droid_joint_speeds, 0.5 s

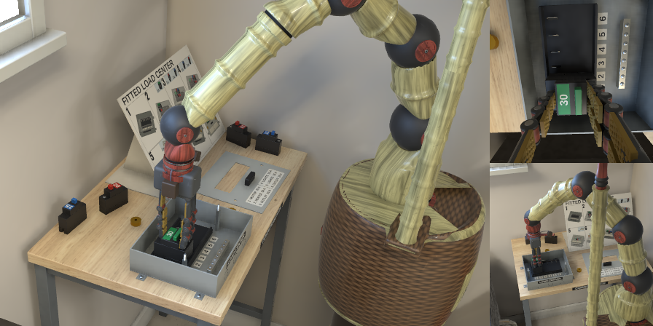R joints -44 19 29 90 0 41 -52, 446 408 86, 1 1 -100, -99 -12 -1, 43. Torso joints 266. Camera -97 1357 975, 32 -78 -53, -90 -43 10

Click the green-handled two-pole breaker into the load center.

[0.00, 0.05, 0.02, -0.02, 0.00, -0.04, 0.00, 0.74, -0.001]
